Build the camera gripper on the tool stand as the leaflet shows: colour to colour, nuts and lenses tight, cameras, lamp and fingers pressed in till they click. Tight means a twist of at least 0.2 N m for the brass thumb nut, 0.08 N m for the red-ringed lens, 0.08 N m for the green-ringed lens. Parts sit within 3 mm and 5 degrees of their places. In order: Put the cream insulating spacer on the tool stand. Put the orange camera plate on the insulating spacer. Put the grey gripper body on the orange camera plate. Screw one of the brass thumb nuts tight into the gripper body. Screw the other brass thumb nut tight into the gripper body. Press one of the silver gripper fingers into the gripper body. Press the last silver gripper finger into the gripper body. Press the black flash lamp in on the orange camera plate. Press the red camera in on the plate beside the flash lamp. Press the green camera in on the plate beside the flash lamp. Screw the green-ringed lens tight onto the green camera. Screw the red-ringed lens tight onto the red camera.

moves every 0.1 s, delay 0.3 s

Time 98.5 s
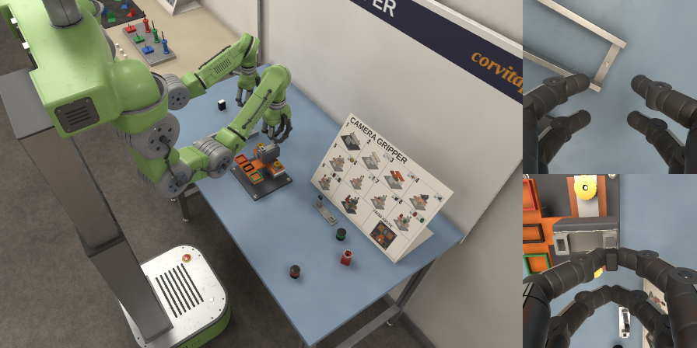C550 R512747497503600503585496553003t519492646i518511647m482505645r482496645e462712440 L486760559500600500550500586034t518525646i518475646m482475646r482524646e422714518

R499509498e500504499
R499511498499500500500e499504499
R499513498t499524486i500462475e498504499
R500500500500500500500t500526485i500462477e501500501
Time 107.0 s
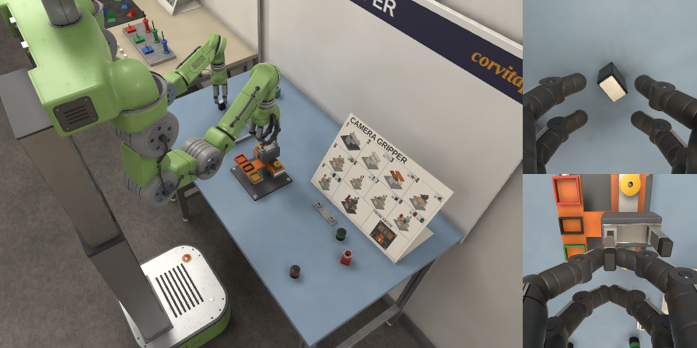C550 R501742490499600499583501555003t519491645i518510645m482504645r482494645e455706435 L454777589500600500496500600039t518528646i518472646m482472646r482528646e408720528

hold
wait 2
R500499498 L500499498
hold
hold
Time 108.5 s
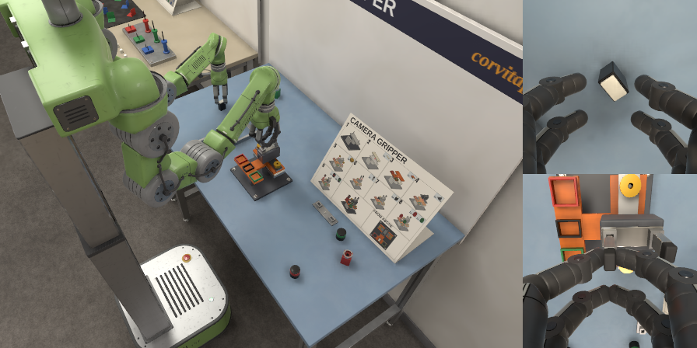C550 R501745490500600500583501555003t519491645i518510645m482504645r482494645e455708434 L455777589500600500496500600039t518528646i518472646m482472646r482528646e408720528

R500505499
R499505498
R499506498
R499508498
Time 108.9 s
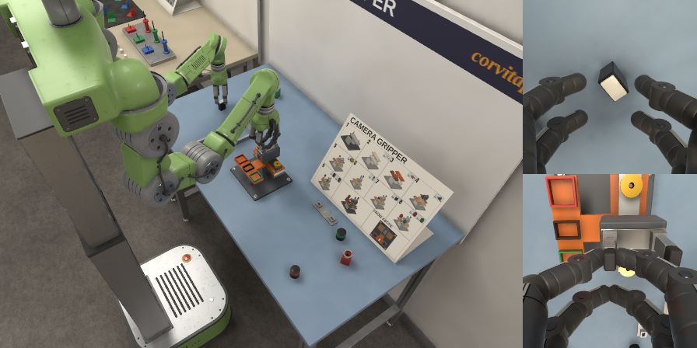C550 R501747490500600500583501555003t519491645i518510645m482504645r482494645e455709434 L455777589500600500496500600039t518528646i518472646m482472646r482528646e408720528

R500510498
R500512498
R501500499500500500500
R500499498499500500500
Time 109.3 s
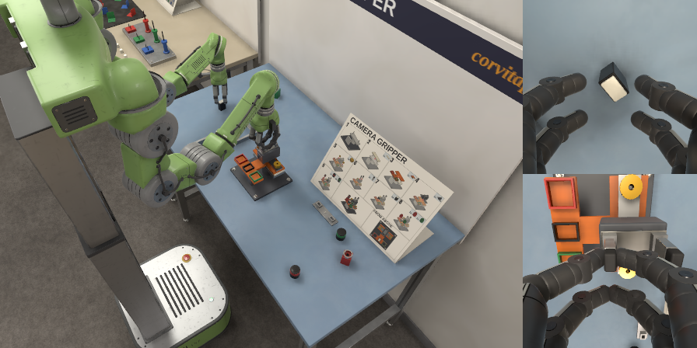C550 R501748490500600501583500555003t519491645i518510645m482504645r482494645e455710433 L454777589500600500496500600039t518528646i518472646m482472646r482528646e408720528

hold
hold
hold
hold
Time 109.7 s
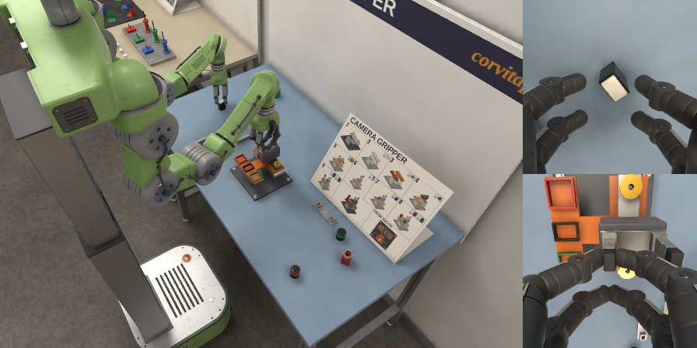C550 R501748490500600501583500555003t519491645i518510645m482504645r482494645e455710433 L455777589500600500496500600039t518528646i518472646m482472646r482528646e408720528

R499500498499500500500
R499499498
hold
hold
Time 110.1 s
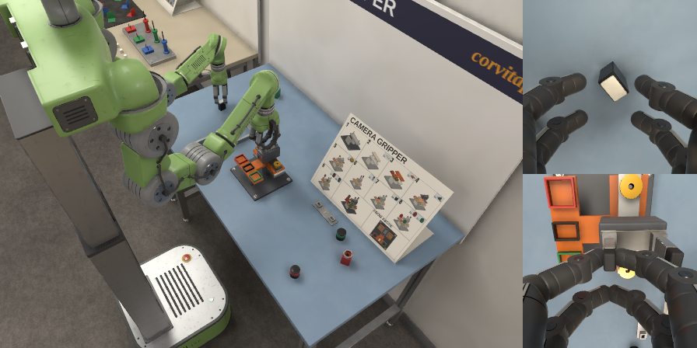C550 R501748490500600500583500555003t519491645i518510645m482504645r482494645e455710433 L455777589500600500496500600039t518528646i518472646m482472646r482528646e408720528

hold
Rt500513494i500481491m500482490r500518491e500497501 L498505500t500496500i500505500m500505500r500495500
R500500498t500499500i500499500m500499500r500501500 L497512502501499500500
Ri500501500m500501500r500499500 L497515501t500496500r500495500
R499499498t500499500i500501500m500501500r500499500e500496501 L499515500500499500500t500496500i500505500m500504500r500495500
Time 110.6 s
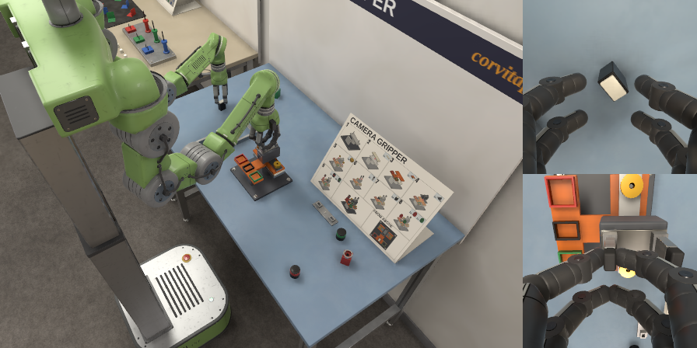C550 R501748490500600500583500555003t519491645i518510645m482504645r482494645e455710433 L455777589500600500496500600039t518528646i518472646m482472646r482528646e408720528

R499496498t500499499i500501499m500501499r500499499e500491500 L500512499t500496500i500505500m500504500r500495500e502499502
R500492499t500498499i500501499m500502499r500498499e501489501 L500507499t500496500m500504500r500495500e501502500
R500485499t500492500i500507500m500512500r500490500e501486501 L499503498t500496500i500505500m500504500r500495500e500504500
R499481498t500492501i500508501m500512501r500490501e501483501 L499500499t500496500i500505500m500504500r500495500e500502500
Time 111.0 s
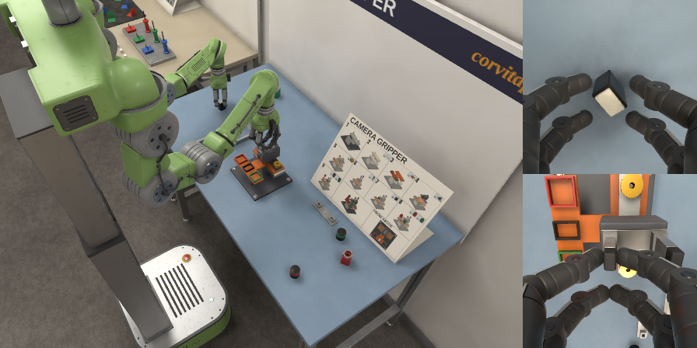C550 R501747490500600499583501555009t519489646i518513646m482506646r482492646e454707433 L454784590500600500495500600027t518522646i518479646m482478646r482521646e408720528

R499483498i500505501m500510501r500491501e501485501 Lt500496500m500504500r500495500e501499501
R499489499m500505501e501490501 Lt500496500i500505500m500504500r500495500
R500494499e502495502 Lt500496500i500505500m500504500r500495500
R500498499e501498501 Lt500496500i500505500m500504500r500495500
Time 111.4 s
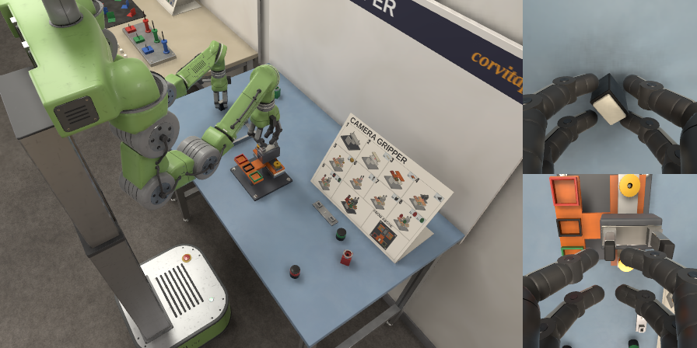C550 R501741490500600500583500555022t519481646i518519646m482516646r482483646e454701433 L454786590500600500495500600017t518517646i518484646m482483646r482516647e408722528

Lt500496500i500505500m500504500r500495500
Lt500496501i500499500m500505500r500501500
Lt500496501i500499500r500501500
Lt500496500m500505500
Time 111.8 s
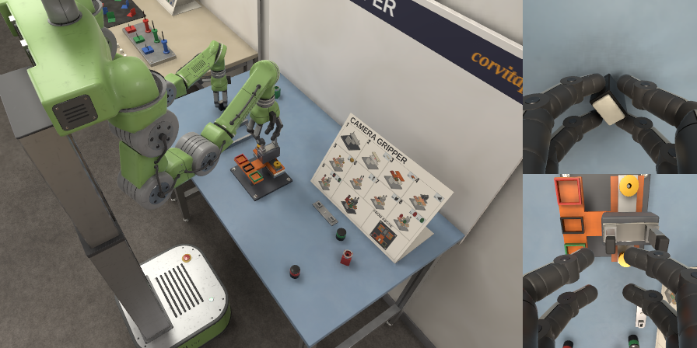C550 R501739490500600500583500555024t519480646i518520646m482519647r482480646e454700433 L454786590500600500494500600008t518512646i518488647m482487646r482511647e408721528

Lt500495500m500505500
Lt500499499i500502499m500501499r500498499
Lt500490495i500516493m500513493r500483493
Lt500482489i500530483m500526484r500470483
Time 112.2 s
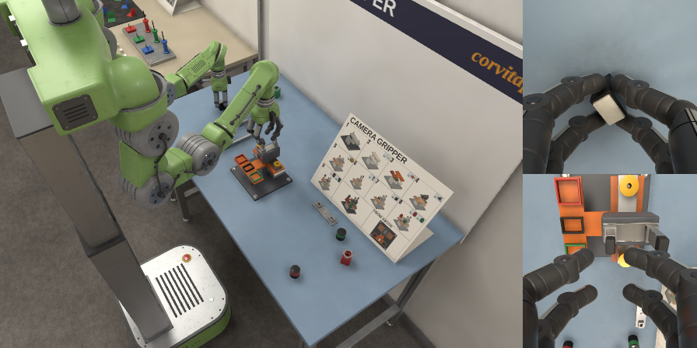C550 R501739490500600500583500555024t519480646i518520646m482519647r482480646e454700433 L454786590500600500495500600003t518507647i518488647m482492647r482512647e408721528

Lt500476485i500536477m500534477r500464476
Lm500532478
Lr500466477
Lm500530479
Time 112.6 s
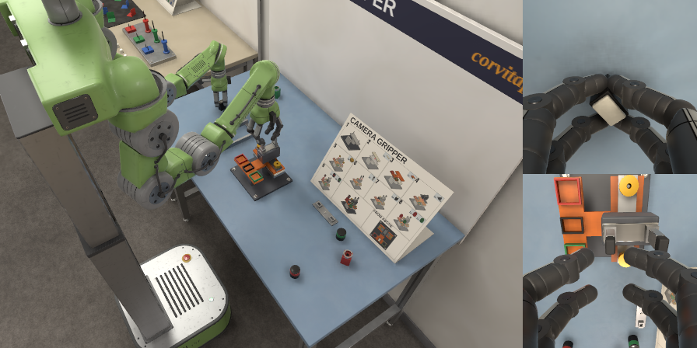C550 R501739490500600500583500555024t519480646i518520646m482519647r482480646e454700433 L454786590500600500495500600000t519504645i518491646m482495645r482508646e408721528

hold
Lt499479487
R500500498t500497500i500504500m500504500r500496500 L500498498
R503501494t500492500i500508500m500509500r500492500 L500493498
R506503489500501500500m500508500 L500488495
R512506480499502500500 L501482484500501500500
R519509471499502499500 L503478470
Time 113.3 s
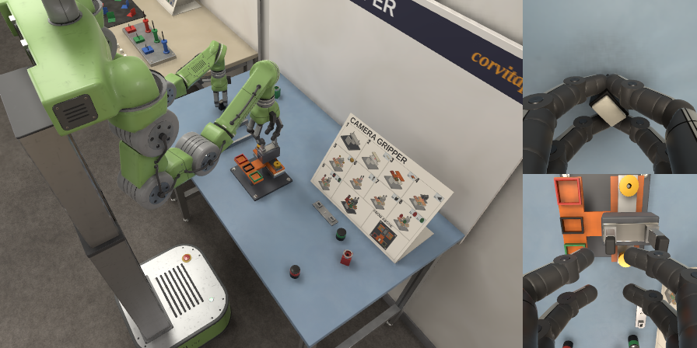C550 R501739490500600500583500555025t519479646i518520647m482520647r482480646e454700433 L454786590500600500494500600000t519503645i518491645m482496645r482508646e408721528

R525512463498502499500 L504477458500502500500
R529514458498503499500 L505479450500503500500
R530515457498503499500 L505481446500503501500
R529515458498503499500 L506482446
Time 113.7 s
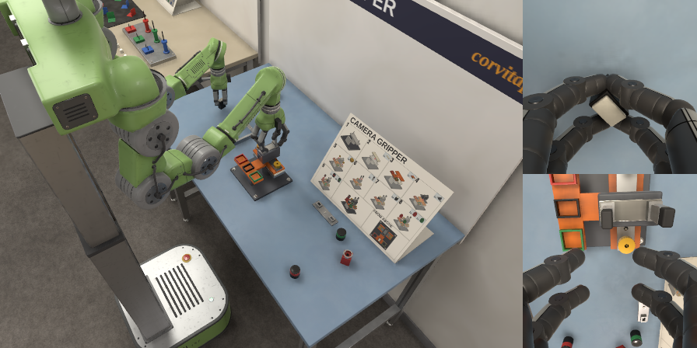C550 R507742482500600499584501554040t519472646i518527647m482528647r482473646e455701430 L455779584500600500495500600000t519503645i518491645m482496645r482508646e406723523

R529514458498503498500e507504490 L507484447499502501500e497503487
R529514458498503498500 L508485447499503500500
R529515458498503498500 L510486447499503500500
R529514458497503498500 L511487447
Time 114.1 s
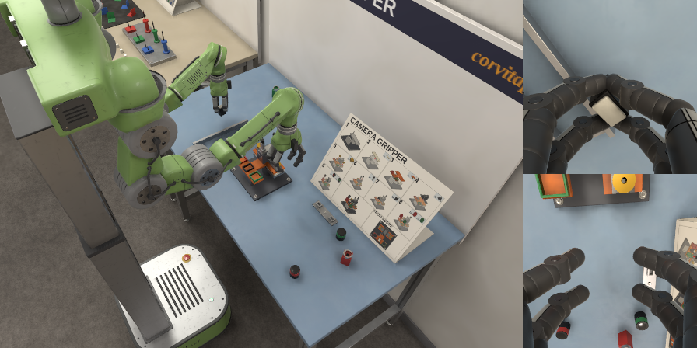C550 R521749462501600496587502549040t519472646i518528647m482528647r482472646e458705423 L457770559500600501499499600000t519503645i518491645m482496645r482508646e401727508

R529515458497503498500 L514489447499502501500
R530515458498504498500 L516490447499503500500
R530514458498504498500 L518492447499503500500
R529514459498503498500 L520493448499503500500
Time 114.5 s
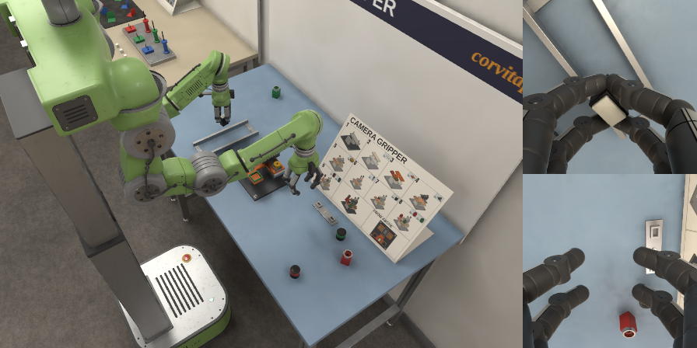C550 R534756444502600493589502545040t519472646i518528647m482528647r482472646e463707420 L462764537500600501503499600000t519502645i518491645m482496645r482508646e399727501

R529514459498503498500e520498491 L521495449499503500500t499480487i501535477m501530480r501465476
R530514459498503498500 L523495450499503500500
R529514459498503498500 L523496450499502500500
R528515460498503497500 L523497451499502500500
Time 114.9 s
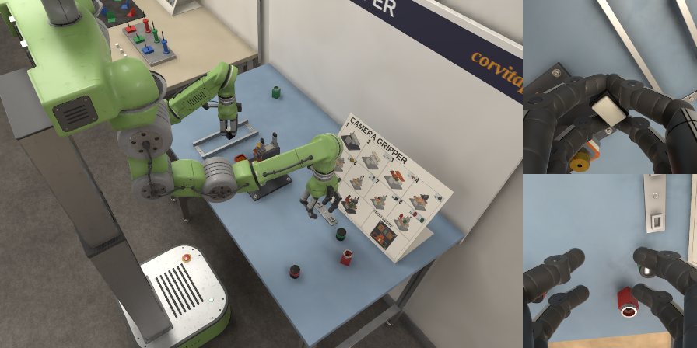C550 R546762429503600490591502541040t519472646i518528647m482528647r482472646e469709417 L470761517500600501507499600000t519502645i518491645m482496645r482508646e400726497

R525515465498502497500 L521500456499502500500
R520515472498502498500 L518503463499502500500
R512513483 L511506477
R505510493 L504507489499501499500
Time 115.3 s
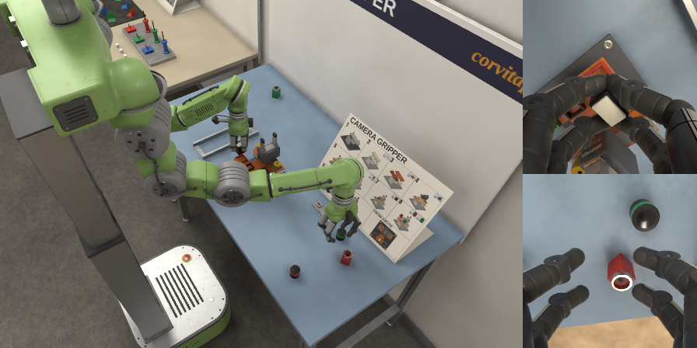C550 R560770409504599488593501536040t519472646i518528647m482528647r482472646e481707411 L481760494499600501511499599000t519503645i518491645m482496645r482508646e411724491

R500504499 L500504497
R498500501
hold
hold
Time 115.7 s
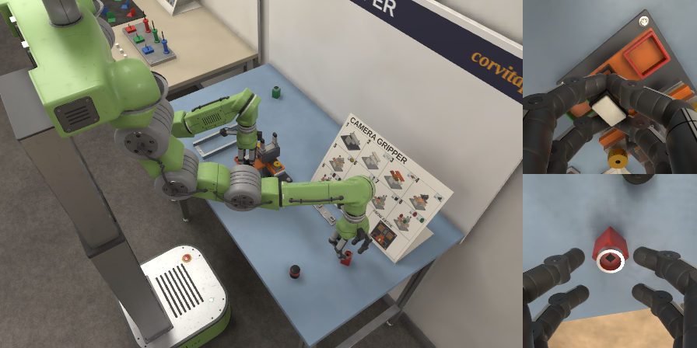C550 R565776402504599486594501535040t519472646i518528647m482528647r482472646e485707410 L486763485499600501513500599000t519503645i518491645m482496645r482508646e413725489

hold
Li501535477m501529481r501465476
R499499501 L498500501i501535477m501529481r501465476
R498498502 L498500502t498480488i501535477m501529481r501465476
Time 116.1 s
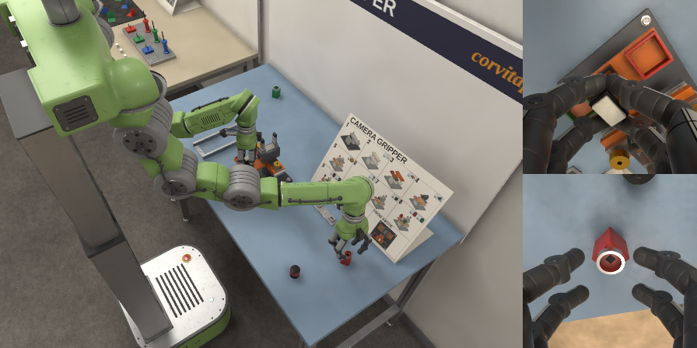C550 R565775402505599486594500535040t519472646i518528647m482528647r482472646e485707410 L486763485499600500513500599000t519503645i518491645m482496645r482508646e413725489

Li501535476m501529480r501465476
Li501535477m501529481r501465476
Li501535477m501529481r501465476
Li501535477m501529481r501465476
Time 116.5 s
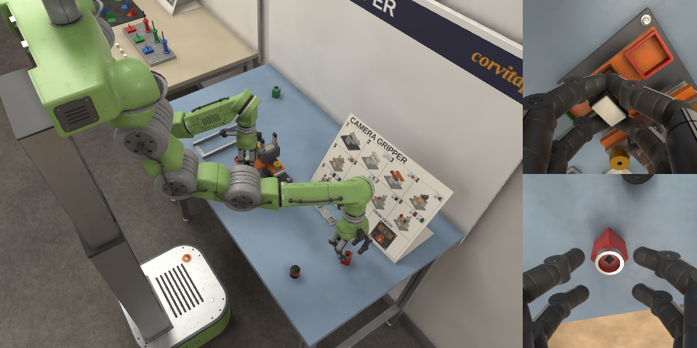C550 R565776402505599486594500535040t519472646i518528647m482528647r482472646e485707410 L486763485499600500513500599000t519503645i518491645m482496645r482508646e413725490

L498500500500501500500i501535476m501529480r501465475
L498501501499502500500i501535476m501529480r501465475
L497502501499502500500i501535476m501529481r501465476
L498504501i501535476m501529481r501465476
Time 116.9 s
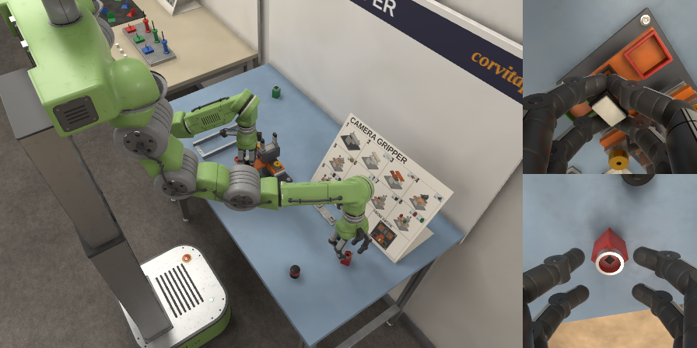C550 R565775402505599486594500535040t519472646i518528647m482528647r482472646e485707410 L486763485499600500513500599000t519503645i518491645m482496645r482508646e413725490

L498505501i501535476m501529481r501465476
L499505500i501535476m501529481r501465476
L498505500i501535476m501529481r501465476
L498505500i501535476m501529481r501465476
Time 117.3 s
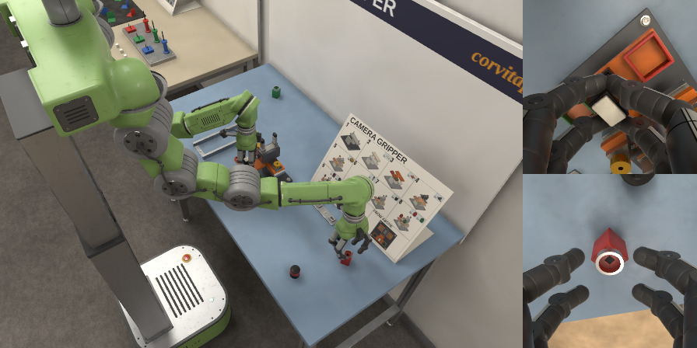C550 R565775402505599486594500535040t519472646i518528647m482528647r482472646e485707410 L486765485499600499515501599000t519503645i518491645m482496645r482508645e413726490

L498505500i501535476m501529481r501465476
L498506500i501535476m501529481r501465476
L498508500i501535477m501529481r501465476
L498510500i501535477m501529481r501465476
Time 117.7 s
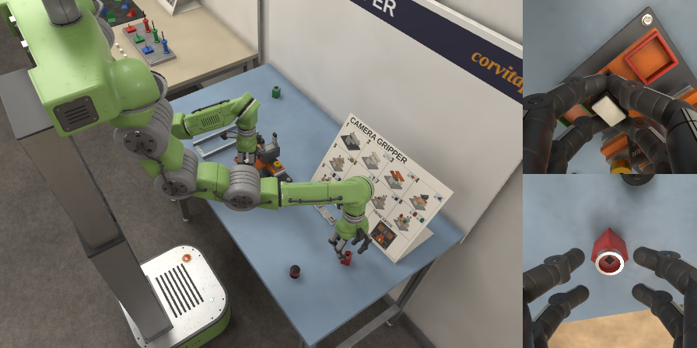C550 R565775402505599486594500535040t519472646i518528647m482528647r482472646e485707410 L486767485499600499515501599000t519503645i518491645m482496645r482508645e412727490

L500500501500500500500t500479486i500534478m500531478r500466477
L499500501
L499500500
hold
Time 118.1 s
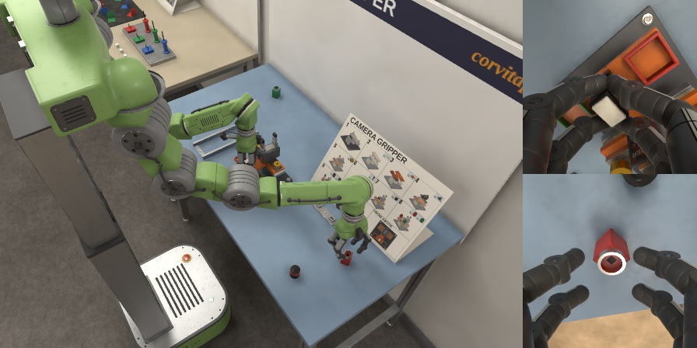C550 R565775403505599486594500535040t519472646i518528647m482528647r482472646e485707410 L486767485500600499515501599000t519503645i518491645m482496645r482508645e412727490

hold
hold
L498499500
L498498500
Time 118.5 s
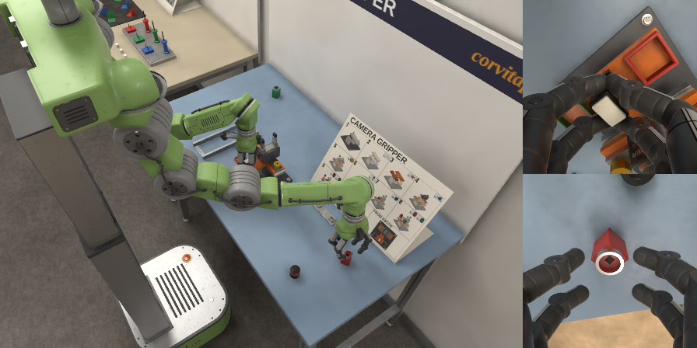C550 R565775402505599486594500535040t519472646i518528647m482528647r482472646e485707410 L486767485500600499515501599000t519502644i518491645m482496645r482508645e412727490

hold
L498498500499500500500
hold
L498498500500500500500
hold
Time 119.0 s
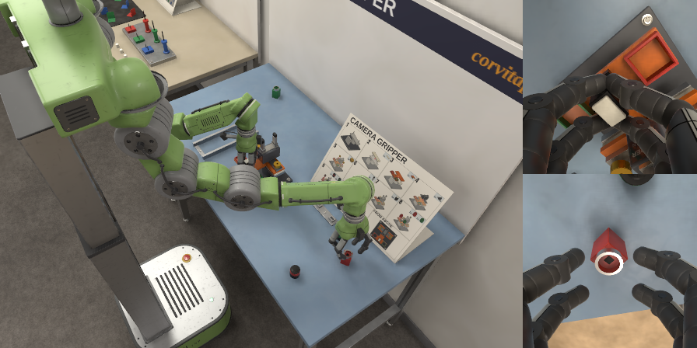C550 R565776402505599486594500535040t519472646i518528647m482528647r482472646e485707410 L486767485500600499515501599000t519502644i518491645m482496645r482508645e412727490

Lt499484491i500527485m500524485r500473485
Lt500494497i500510496m500509496r500490496
L498499500t500501500i500499500m500499500r500501500
Li500499500m500499500
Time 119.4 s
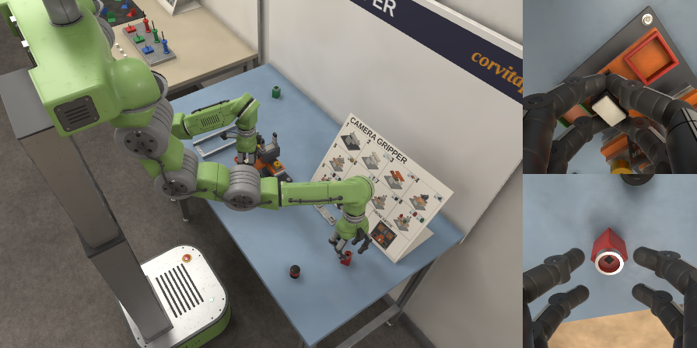C550 R565775402505599486594500535040t519472646i518528647m482528647r482472646e485707410 L486767485500600499515501599000t519502644i518491645m482496645r482508645e412727490

L498498500t500501499i500499499m500499499r500501499
L499493500t500501499i500498499m500498499r500501499
L498487499t500507500i500494500m500494500r500505500
L496478496501503501500t499516501i500487501m500485501r500512500
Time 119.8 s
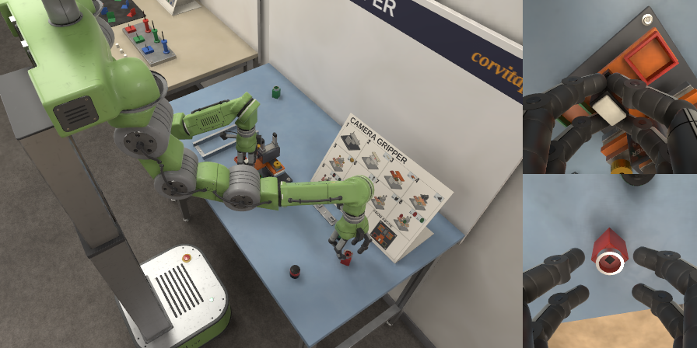C550 R565775402505599486594500535040t519472646i518528647m482528647r482472646e485707410 L486766485500600499515501599000t519505645i518489646m482494645r482511646e412727490

L494473491502507502500t499518501i500486501m500484502r500516500
L492474484502512504500t499511501i500492500r500511500
L489478479503516505500i500498500r500503500
L491482477503518505500
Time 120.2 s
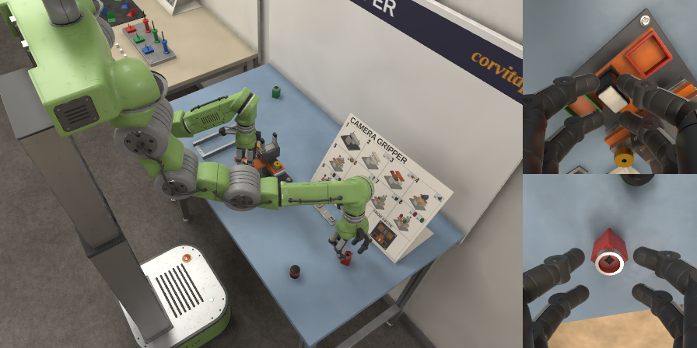C550 R565775403505599486594500535040t519472646i518528647m482528647r482472646e485707410 L485760484499600500518500598020t519516646i518481646m482485645r482519646e413725489

L498486478502517505500r500498500
L515495485500514503500e520481492
L533504493498510500500e528487494
L544512502497504497500
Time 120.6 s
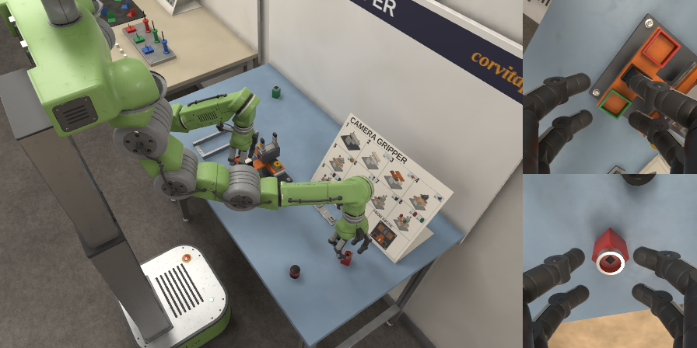C550 R565775402505599486594500535040t519472646i518528647m482528647r482472646e485707410 L482751475492600505541498591032t518524646i518476646m482476646r482525646e413712486

L548516509497500495500
L548517515496499494500
L546517518496499493500
L535518521
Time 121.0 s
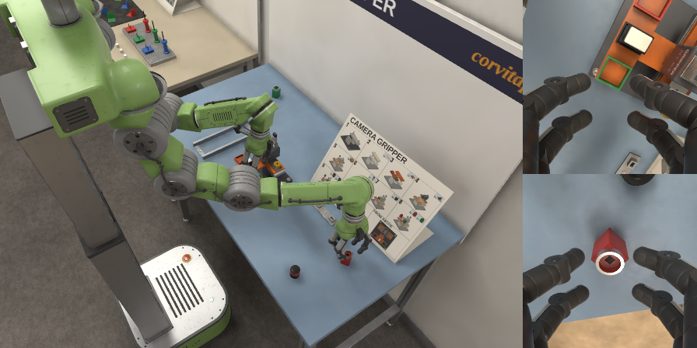C550 R565775402505599486594500535040t519472646i518528647m482528647r482472646e485708410 L499756473493600504551500586032t518524646i518476646m482476647r482525646e428707484

L521520521499501495500
L509518514
L502514507
L499508502
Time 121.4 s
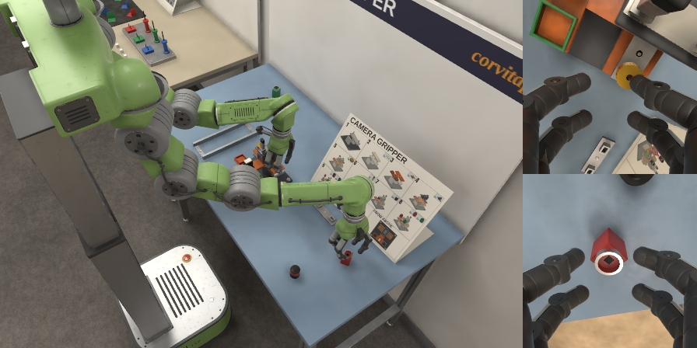C550 R565776403505599486594500535040t519472646i518528647m482528647r482472646e484708410 L515764481498600501551501586032t518524646i518476646m482476647r482525646e439705487

hold
hold
hold
hold
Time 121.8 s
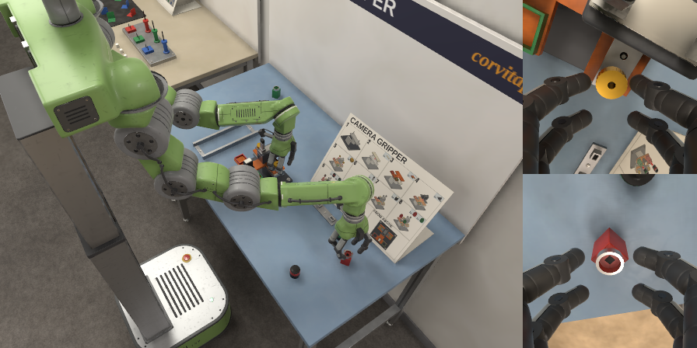C550 R565775402505599486594500535040t519472646i518528647m482528647r482472646e484708410 L515768483499600500552500586032t518524646i518476646m482476647r482525646e438707488

hold
L498499501
hold
L498499501
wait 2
Lt500498500i500502500m500502500r500499500
L499499500499500500500t500493500i500507500m500508500r500493500
Lt500489500i500511500m500512500r500489500
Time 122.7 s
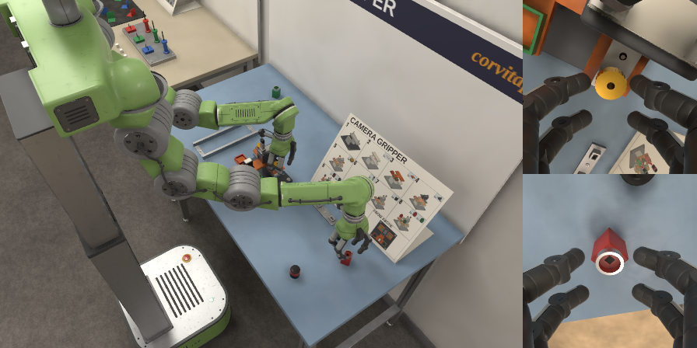C550 R565775402505599486594500535040t519472646i518528647m482528647r482472646e485708410 L515768483500600500552500586032t518524646i518476646m482476647r482525646e438707488

Lt500490500i500511500r500489500
Lt500502500i500499500m500505500r500496501
L498500500m500503500r500496500
Lt500490497i500512496m500507497r500494498
L499500500500501499500t500479492i500526489m500521489r500480490
